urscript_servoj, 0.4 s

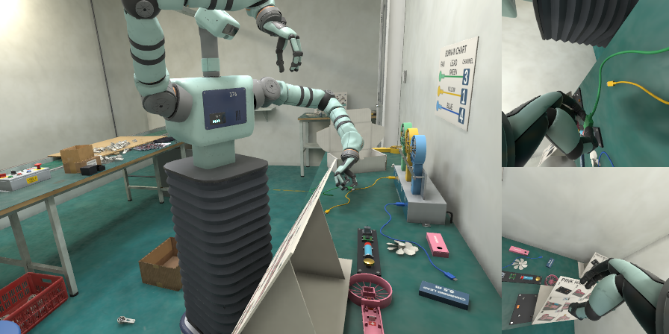R joints 137 53 -92 104 -112 100 -125, 431 -52 513, 0 0 -100, 99 -15 0, 35, tips 12 15 104, 18 63 106, 4 63 105. L joints 31 79 -59 106 -56 32 40, 411 275 88, 59 -19 -78, 30 95 -1, 5, tips 14 -26 91, 16 -49 92, 5 -38 53. Torso joints 319. Base. Camera 972 -657 485, -74 62 -27, 66 75 -7
servoj([2.3927, 0.9301, -1.6140, 1.8218, -1.9467, 1.7369, -2.1825]) # right
rq_move(143) # right
set_thumb([0.012, 0.015, 0.104]) # right
set_index([0.018, 0.063, 0.106]) # right
set_middle([0.004, 0.063, 0.105]) # right
servoj([0.5327, 1.3760, -1.0380, 1.8432, -0.9708, 0.5590, 0.6955]) # left
rq_move(238) # left
set_thumb([0.014, -0.026, 0.091]) # left
set_index([0.016, -0.049, 0.092]) # left
set_middle([0.005, -0.038, 0.053]) # left
set_torso([0.319])
set_base([0.000, 0.000, 0.0000])

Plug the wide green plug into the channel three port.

set_index([0.018, 0.062, 0.106]) # right
servoj([0.4974, 1.4489, -1.0163, 1.7538, -0.8561, 0.3741, 0.9234]) # left
rq_move(255) # left
set_thumb([0.016, -0.045, 0.079]) # left
set_index([0.019, -0.031, 0.079]) # left
set_base([0.000, 0.000, 0.0004])
